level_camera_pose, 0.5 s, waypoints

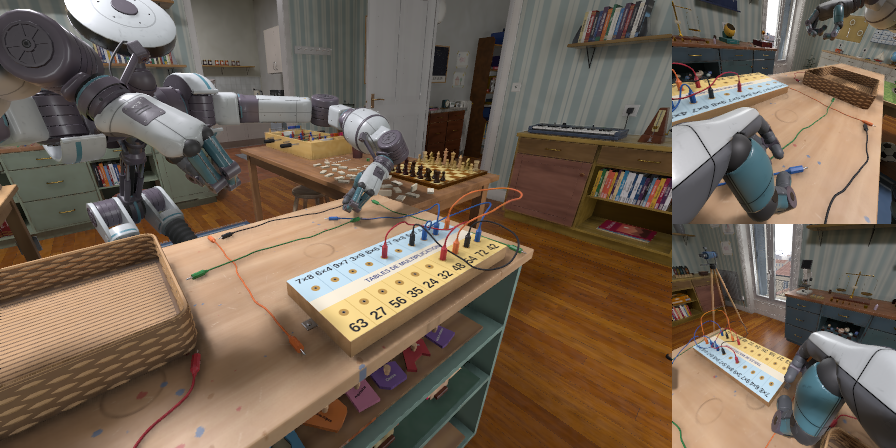R -190 144 471, 28 88 39, 82 0 -58, 11, tips 24 36 133, 26 81 135, 9 54 93. L 20 335 860, -65 76 1, -1 -3 100, 11, tips 24 -36 133, 26 -81 135, 8 -54 93. Camera 372, -1 41 91, 100 2 0
R452536368528588539582500442011t500500500i500500500m500500500 L505584465435576501499497600011t500500500i500500500m500500500

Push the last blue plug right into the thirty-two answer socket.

R452536368528588539582500442012 L503586464435576501499497600011
